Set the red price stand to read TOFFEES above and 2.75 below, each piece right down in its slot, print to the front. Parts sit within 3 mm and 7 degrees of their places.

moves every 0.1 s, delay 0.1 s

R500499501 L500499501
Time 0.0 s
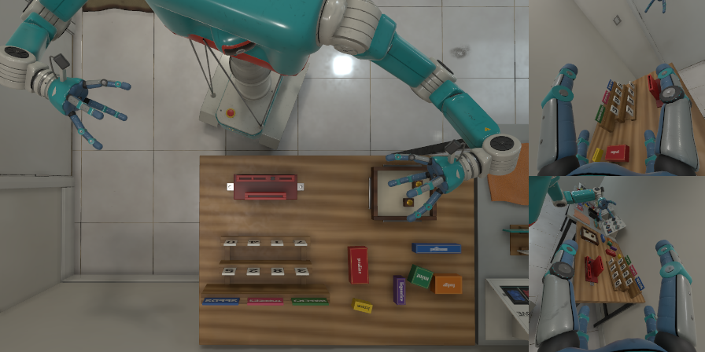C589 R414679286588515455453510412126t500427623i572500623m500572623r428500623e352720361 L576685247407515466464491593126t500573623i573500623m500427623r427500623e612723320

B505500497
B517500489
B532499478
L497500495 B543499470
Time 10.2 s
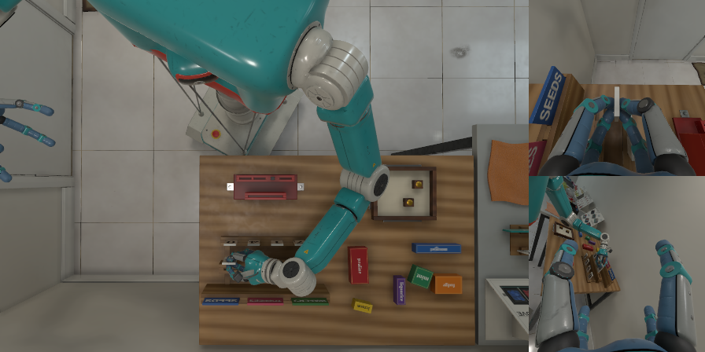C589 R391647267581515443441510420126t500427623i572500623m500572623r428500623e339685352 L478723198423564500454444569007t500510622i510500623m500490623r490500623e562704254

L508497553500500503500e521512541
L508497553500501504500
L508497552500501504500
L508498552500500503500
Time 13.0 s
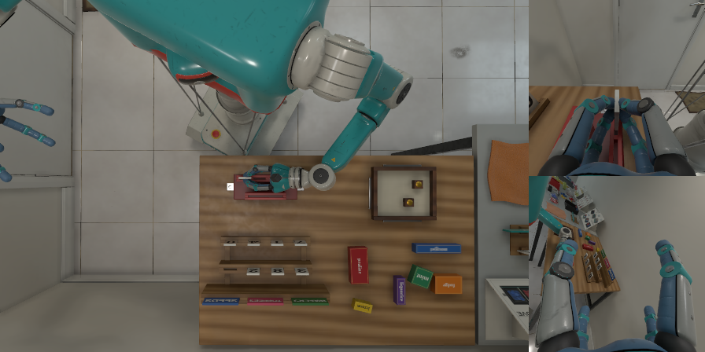C589 R391647267581515443441510420126t500427623i572500623m500572623r428500623e339685352 L487738253404529500479431570006t500510622i510500623m500490623r491500623e578710312

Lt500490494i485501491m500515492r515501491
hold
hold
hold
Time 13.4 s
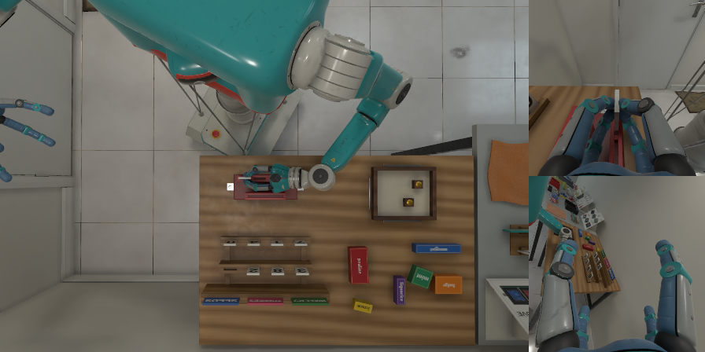C589 R391647267581515443441510420126t500427623i572500623m500572623r428500623e339685352 L487739252404529500479431569006t500510622i510500623m500490623r491500623e578710312

L501501500500499500500
L502502500
L503503501
L502504501
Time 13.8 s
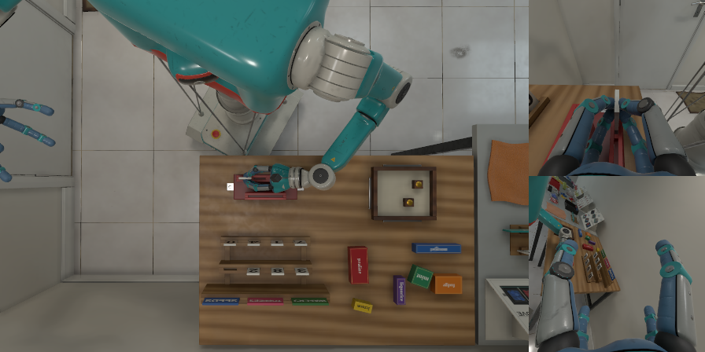C589 R391647267581515443441510420126t500427623i572500623m500572623r428500623e339685352 L487739252404529499478431569006t500510622i510500623m500490623r491500623e578710313

L502504500
L501503500500500498500
L498503500500500495500
L497503500500500494500
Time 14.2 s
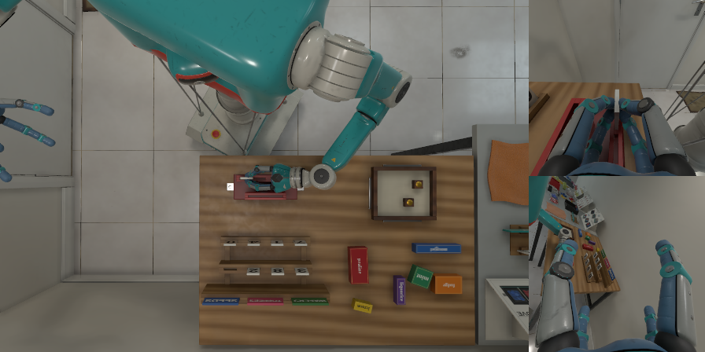C589 R391647267581515443441510420126t500427623i572500623m500572623r428500623e339685352 L488742252405530499477431569006t500510622i510500623m500490623r491500623e578710313

L497503500500500495500i485501491m500515491r515501491
L497502501500500495500i485501491r515501491
L498503501i485501491r515501491
L500504500i485501491r515501491
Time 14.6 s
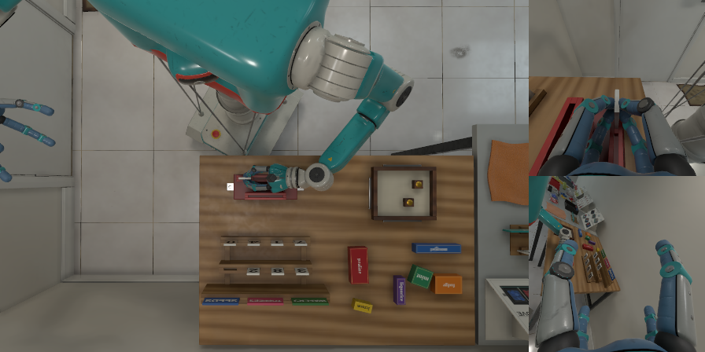C589 R391647267581515443441510420126t500427623i572500623m500572623r428500623e339685352 L487744252408538499472434569006t500510622i510500623m500490623r491500623e579710310

L500503500i485501491r515501491
L500502501i485501491r515501491
L500504501i485501491r515501491
L500499500i485501492r515501492
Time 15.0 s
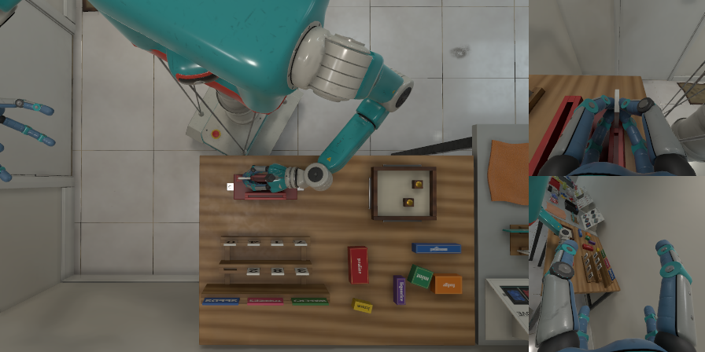C589 R391647267581515443441510420126t500427623i572500623m500572623r428500623e339685352 L487745252408539499471434569006t500510622i510500623m500490623r491500623e578710310

Li485501492r515501492
Li486501492r515501492
Li485501492r515501491
Li485501492r515501491
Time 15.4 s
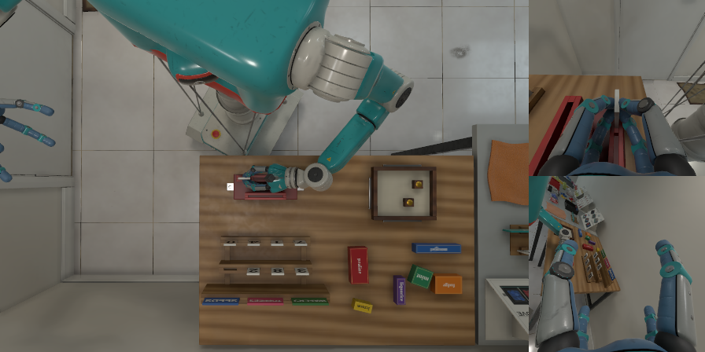C589 R391647267581515443441510420126t500427623i572500623m500572623r428500623e339685352 L487745252408539499471434569006t500510622i510500623m500490623r490500623e578710310

Li485501492r515501491
Li487501492m500513492r513501492
Lt500496498i494501497m500506497r506501497
L500500501t500501500i501500500m500499500r499500500
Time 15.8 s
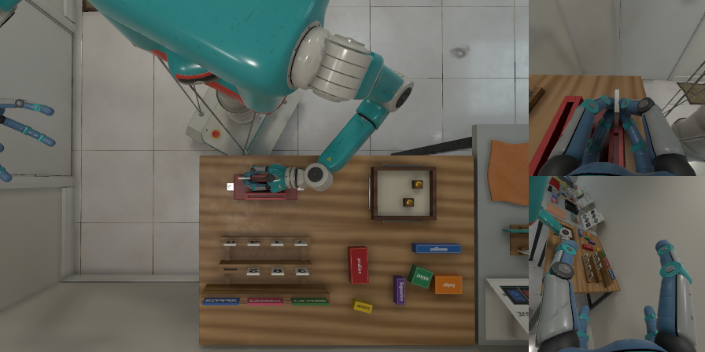C589 R391647267581515443441510420126t500427623i572500623m500572623r428500623e339685352 L487745252408539499471434569006t500510622i510500623m500490623r490500623e578710310

Lt500502500i502500500m500498500r498500500
L500499500t500503500i503500500m500497500r497500500
Lt500504500i504500500m500497500r496500500
L500498500t500510500i511500500m500490500r489500500
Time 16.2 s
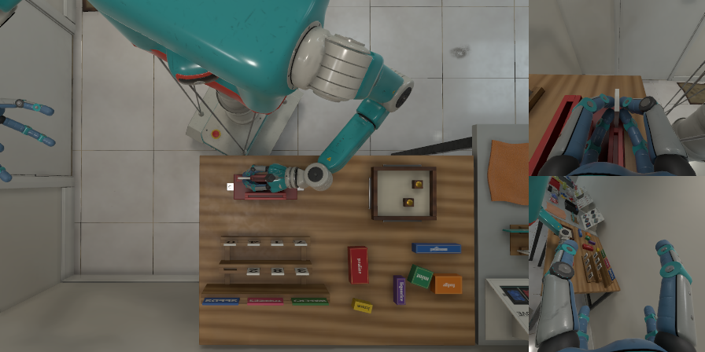C589 R391647267581515443441510420126t500427623i572500623m500572623r428500623e339685352 L487745252408539499471434569012t500513623i513500623m500487623r488500623e578710310

L500496501t500511500i512500500m500488500r487500500
L500493501t500507500i508500500m500491500r491500500
L501484501m500496500r496500500
L501472501
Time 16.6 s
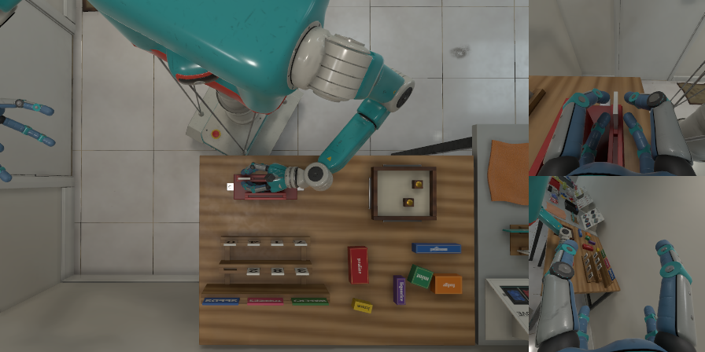C589 R391647267581515443441510420126t500427623i572500623m500572623r428500623e339685352 L487743253408539499471434569032t500523623i523500623m500477623r477500623e579710310

L503461498500500499500
L507455493500500498500
L516466481500500495500
L527484468500501492500
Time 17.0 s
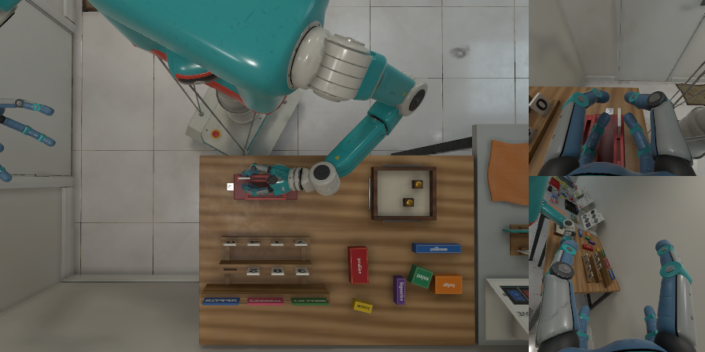C589 R391647267581515443441510420126t500427623i572500623m500572623r428500623e339685352 L489726250409542499469435569033t500523623i523500623m500477623r477500623e585705306

L533497461499501491500
L534502460499500491500e509488474
L534503460500500491500e506489474
L535503459500500490500
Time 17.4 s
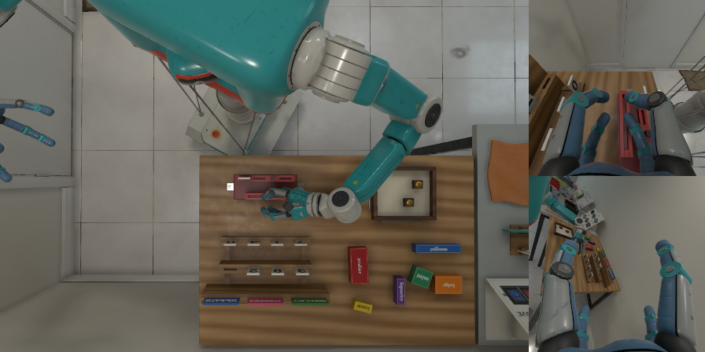C589 R391647267581515443441510420126t500427623i572500623m500572623r428500623e339685352 L504725233416554499461440570033t500523623i523500623m500477623r477500623e591699294

L535504459499500491500
L534504460499500492500
L533506461500500494500
L532510463
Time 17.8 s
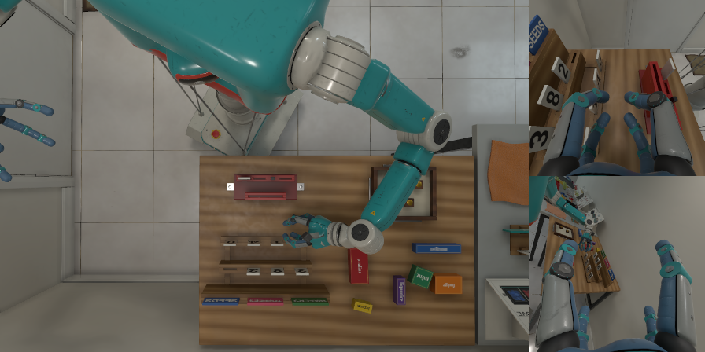C589 R391647267581515443441510420126t500427623i572500623m500572623r428500623e339685352 L519728215423564499454446570033t500523623i523500623m500477623r477500623e593693282

L524516473
L514521485
L506516495
L502506499
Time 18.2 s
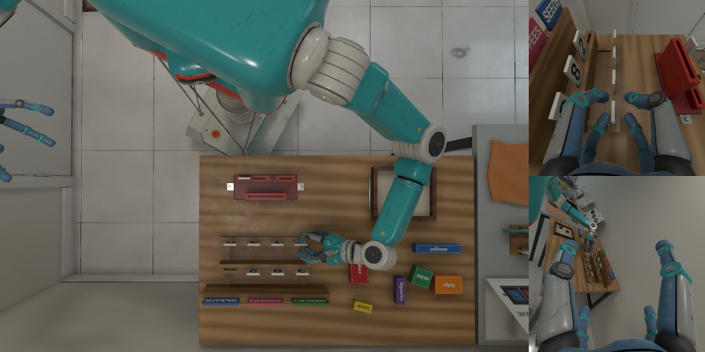C589 R391647267581515443441510420126t500427623i572500623m500572623r428500623e339685352 L528735205424565499453446570033t500523623i523500623m500477623r477500623e590693275

hold
hold
L500507498t500499500i498500500m500501500r501500500
L500515496500501500500t500496500i495500500m500504500r505500500
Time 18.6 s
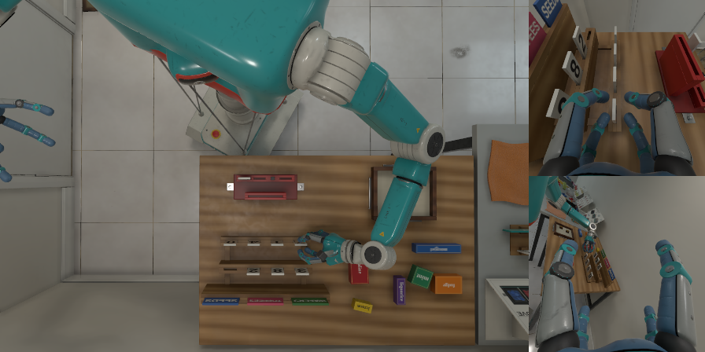C589 R391647267581515443441510420126t500427623i572500623m500572623r428500623e339685352 L528736204424565499453446570033t500523623i523500623m500477623r477500623e589694274

L500519497
L500520499501500501500t500496500i495500500m500505500r505500500
L500516501t500496500i495500500m500505500r505500500
L500511501500500500500t500496500i495500500m500505500r505500500
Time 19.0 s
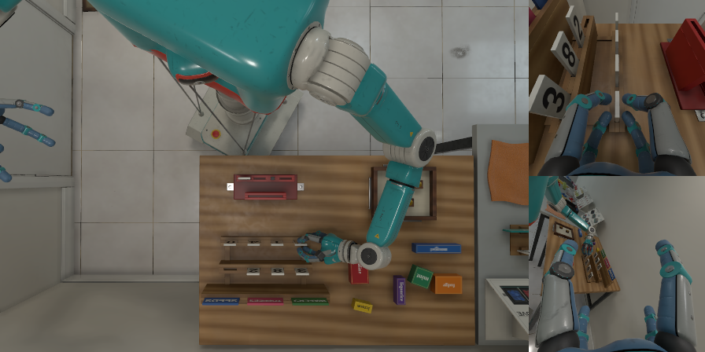C589 R391647267581515443441510420126t500427623i572500623m500572623r428500623e339685352 L528745203423564500454445570024t500519623i518500623m500481623r481500623e586697273

L500505500t500496500i495500500m500505500r505500500
Lt500496500i495500500m500505500r505500500
Lt500496500i495500500m500505500r505500500
Lt500496501i494500500m500505500r505500500
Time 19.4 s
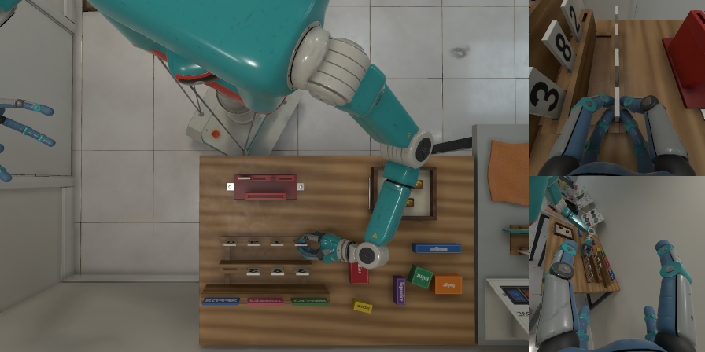C589 R391647267581515443441510420126t500427623i572500623m500572623r428500623e339685352 L528748203423564500454445570014t500514623i513500624m500486623r487500623e585698273

Lt500496501i496500500m500505500r506500500
Lt500498498i494500497m500505497r505500497
Lt500494495i488500492m500511493r511500493
Lt500490493i482500488m500516489r516500489
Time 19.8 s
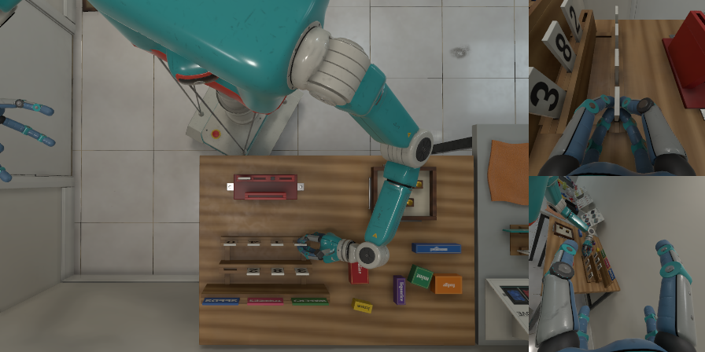C589 R391647267581515443441510420126t500427623i572500623m500572623r428500623e339685352 L528748203423564500454445570010t500512623i511500624m500489624r489500624e585698273

Li484500490m500515491
Li485500491
L500498501
L500492501
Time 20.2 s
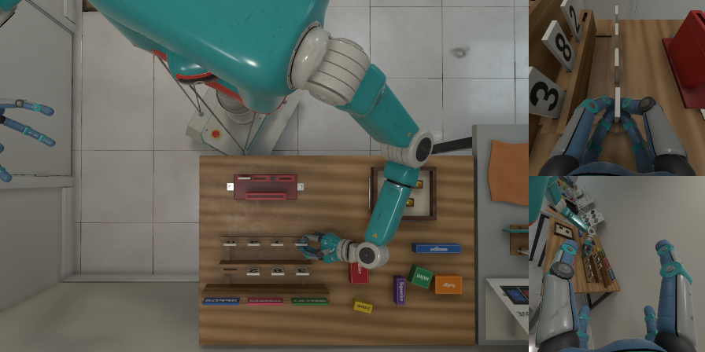C589 R391647267581515443441510420126t500427623i572500623m500572623r428500623e339685352 L528748203423564500454445570007t500511622i509500623m500490622r490500622e585698273

L500484500
L500478500
L500473502e507493502
L497465507
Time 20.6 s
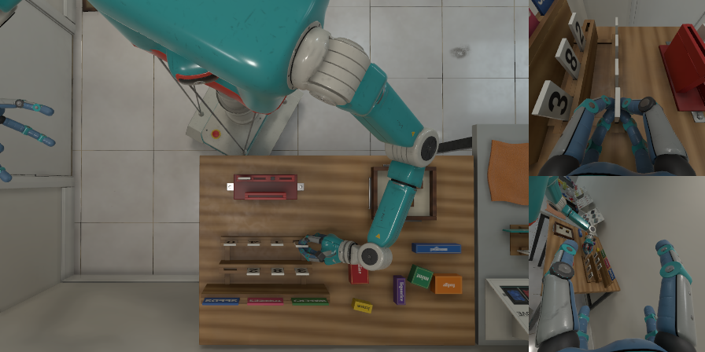C589 R391647267581515443441510420126t500427623i572500623m500572623r428500623e339685352 L528741203423564500454445570007t500511622i509500623m500490622r490500622e587696273

L492461514
L484467525500500501500
L478477535500500503500
L476487540500499504500
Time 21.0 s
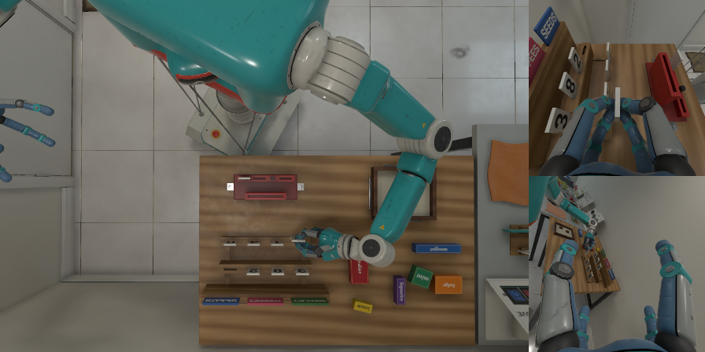C589 R391647267581515443441510420126t500427623i572500623m500572623r428500623e339685352 L523726212423564500454445570007t500511622i509500623m500490622r490500622e592691277

L475495543500499504500
L474497543500500504500
L474498543500500504500
L474498543500499503500
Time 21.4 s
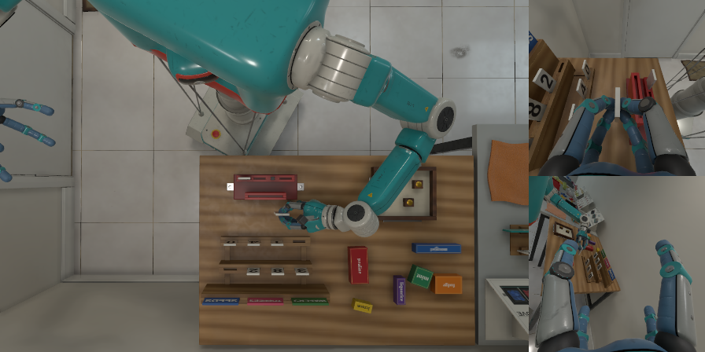C589 R391647267581515443441510420126t500427623i572500623m500572623r428500623e339685352 L511724230420560499457443570007t500511622i509500623m500490622r490500622e595693289

L474499542500499503500e496509527
L475505541500500503500e492512527
L477512537
L486523523
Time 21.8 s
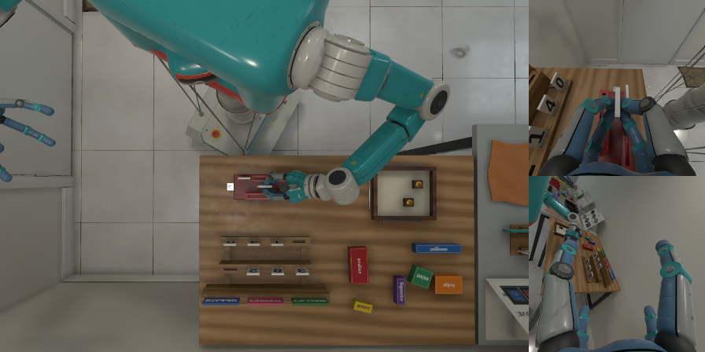C589 R391647267581515443441510420126t500427623i572500623m500572623r428500623e339686352 L500726248417556498458441569007t500511622i509500622m500490622r490500622e593697302

L494532509
L499529502
L500520501
L500510501
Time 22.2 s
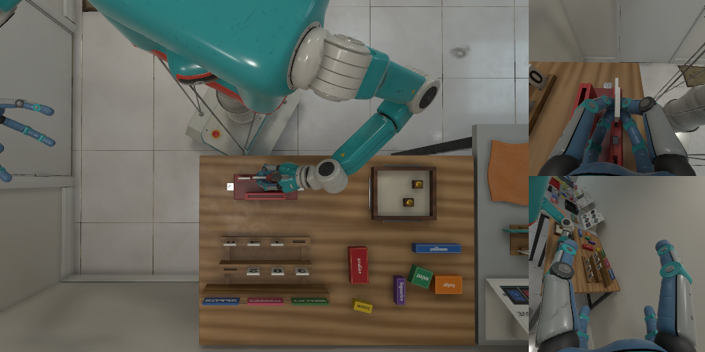C589 R391647267581515443441510420126t500427623i572500623m500572623r428500623e339685352 L497738253417556498458441569007t500511622i509500623m500490622r490500622e589701307

L500503500
hold
hold
L501499500i486501492m499513493r515501492
L502500499501500500500i486501492r515501492
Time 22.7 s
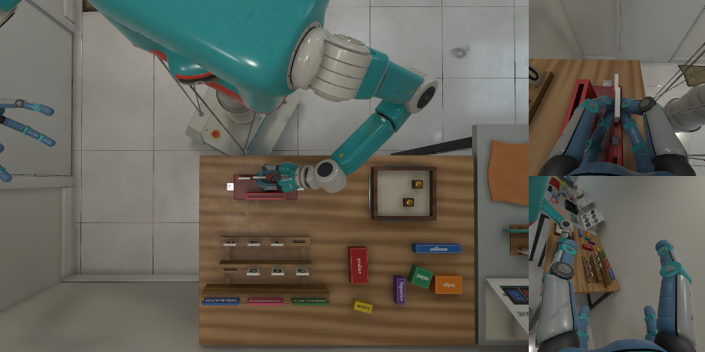C589 R391647267581515443441510420126t500427623i572500623m500572623r428500623e339685352 L497740253417556498458441569007t500511622i509500622m500490622r490500622e589701308

L503501498i486501492r515501492
L503503498501500500500i486501492r515501491
L503504500i486501492r515501491
L502504501i486501492r515501491
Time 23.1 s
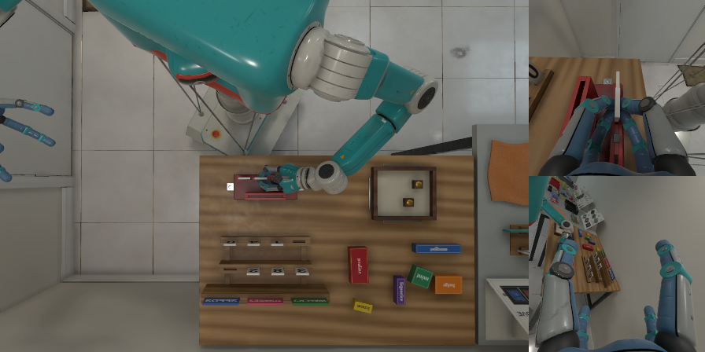C589 R391647267581515443441510420126t500427623i572500623m500572623r428500623e339685352 L498741252417556499458440568007t500511622i509500623m500490622r490500623e589701307

L502503501i486501492r515501491
L500503500500500497500i486501492r515501491
L498504500500500494500i486501492r515501491
L497503500500500494500i486501492r515501491
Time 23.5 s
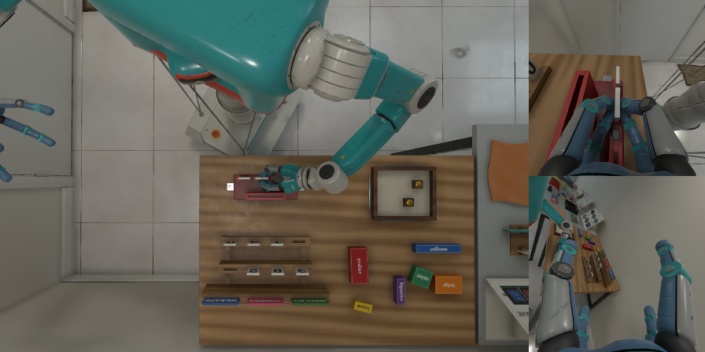C589 R391647267581515443441510420126t500427623i572500623m500572623r428500623e339685352 L499743252418558499457441568007t500511622i509500623m500490622r490500623e589701307

L497503500500500495500i486501492r515501491
L498503501500500496500i486501492r515501491
L499503501i486502492r515502491
L499503500500500499500i486502492r515502491
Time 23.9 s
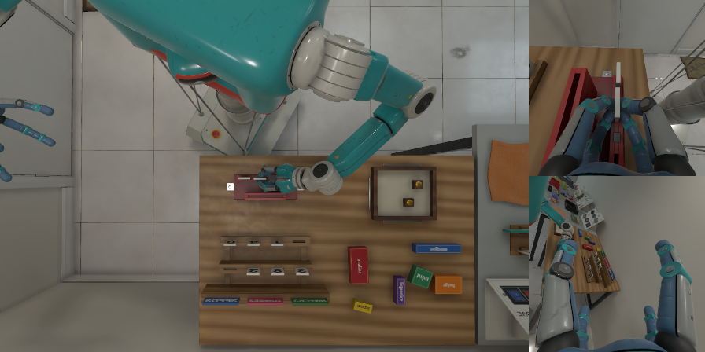C589 R391647267581515443441510420126t500427623i572500623m500572623r428500623e339685352 L497746252423564499453444568007t500511622i509500623m500490622r490500623e588702305

L500503500i486502492r515502491
L500503500i486502492m499513493r515502491
L501504501i486502491r515502491
L500499500t500491495i486502492m499513493r515502492
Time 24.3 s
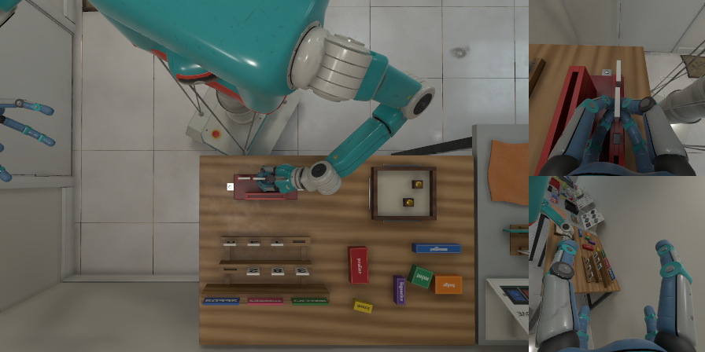C589 R391647267581515443441510420126t500427623i572500623m500572623r428500623e339685352 L497747252424564499453445568007t500511622i509500623m500490622r490500622e588703304

Li485502492m499513493r514502492
L500499500i486502492m499513493r515502492
Li485502492m499513493r515502491
Li485502492m499513493r515502491
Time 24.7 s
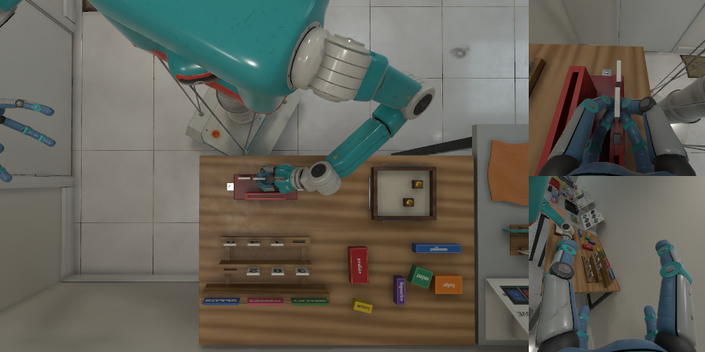C589 R391647267581515443441510420126t500427623i572500623m500572623r428500623e339686352 L497747252424565499452445568007t500511622i510500623m500490622r490500623e588703304

Li486502492m499513493r515502491
Lt500493496i489501494m499510495r511501494
L501500501t500498499i496500498m500504498r504500498
Lt500501500i501500500m500499500r499500500
Lt500502500i502500500m500498500r498500500
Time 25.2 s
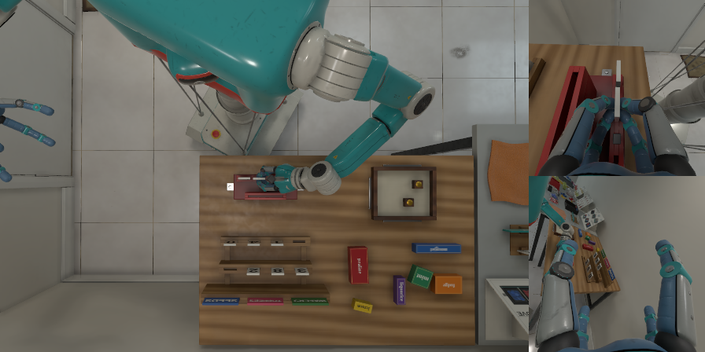C589 R391647267581515443441510420126t500427623i572500623m500572623r428500623e339685352 L497747252424565499452445568008t500511622i510500623m500490622r490500623e588703304

Lt500503500i503500500m500497500r497500500
L500499500t500504500i504500500m500496500r496500500
L500497500t500511500i512500500m500488500r488500500
L500495501
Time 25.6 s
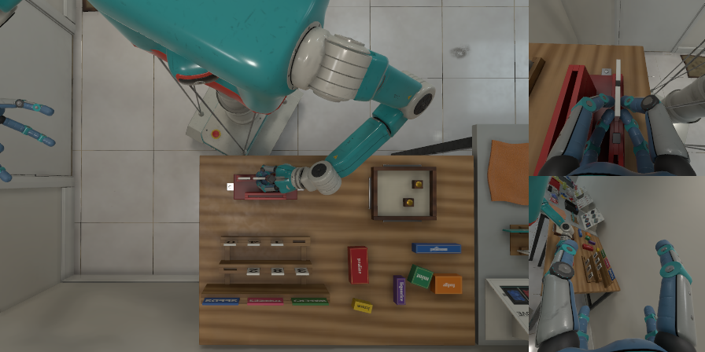C589 R391647267581515443441510420126t500427623i572500623m500572623r428500623e339685352 L497747252424565499452445568016t500516622i514500623m500486623r486500623e588703304

L500492501t500506500i508500500m500492500r492500500
L500481501
L500468499t500500501
L500459494
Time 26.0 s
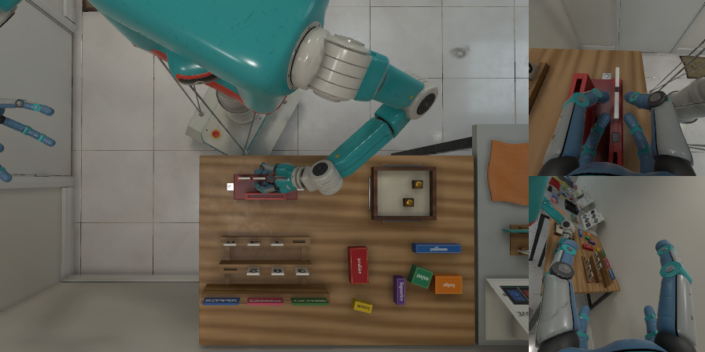C589 R391647267581515443441510420126t500427623i572500623m500572623r428500623e339685352 L497741252424565499452445568033t500524622i523500623m500477623r477500623e589702304

L499456485
L499467470
L498482456
L497492448499500501500e487504458
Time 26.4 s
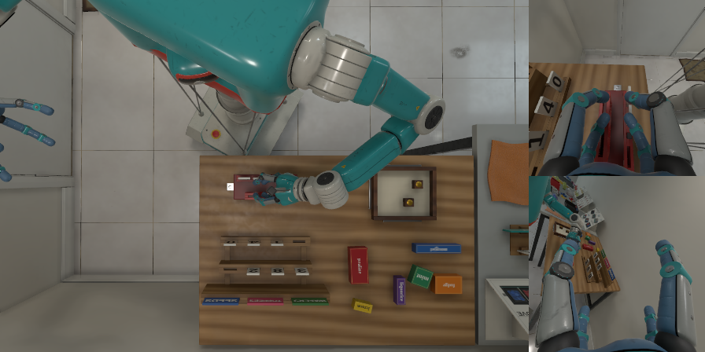C589 R391647267581515443441510420126t500427623i572500623m500572623r428500623e339685352 L497725242424565499452445568033t500523623i523500623m500477623r476500623e591698293

L497496446e483505460
L498498447499501500500e482502460
L498499447e481500461
L498499446499500500500
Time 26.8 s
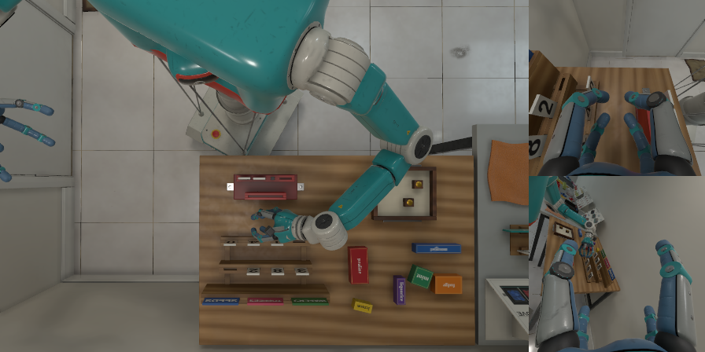C589 R391647267581515443441510420126t500427623i572500623m500572623r428500623e339685352 L496724218423564499453445569033t500523623i523500623m500477623r476500623e585699275

L497499447499500500500
L498499447
L498500450
L498504461
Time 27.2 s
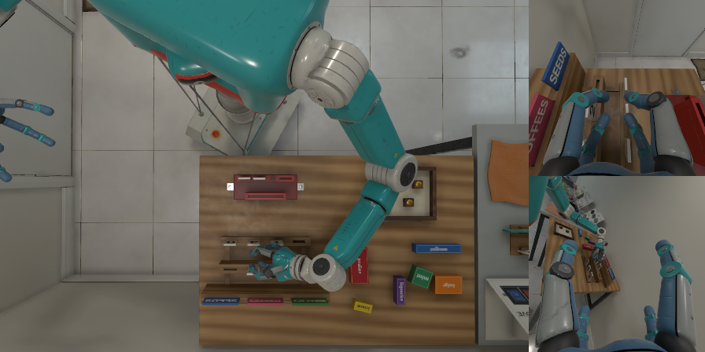C589 R391647267581515443441510420126t500427623i572500623m500572623r428500623e339685352 L495724195423564499454445570033t500523623i523500623m500477623r476500623e575698258

L499508474
L500505488
L500501497
hold
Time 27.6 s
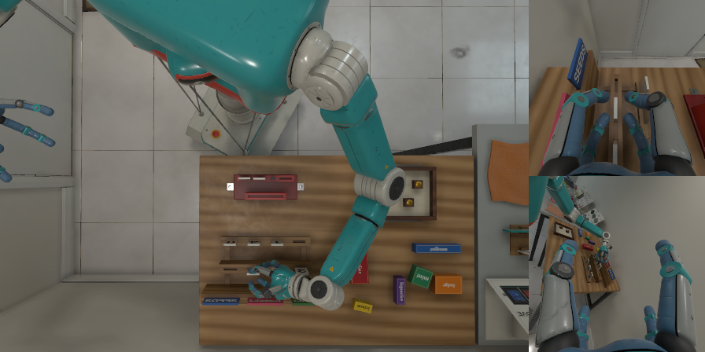C589 R391647267581515443441510420126t500427623i572500623m500572623r428500623e339685352 L494726185423564499454445570033t500523623i523500623m500477623r476500623e568697250

hold
L500512500t500495500i496500500m500503500r503500500
L500524499500501499500i495500500m500504500r504500500
L499525500t500495500i495500500
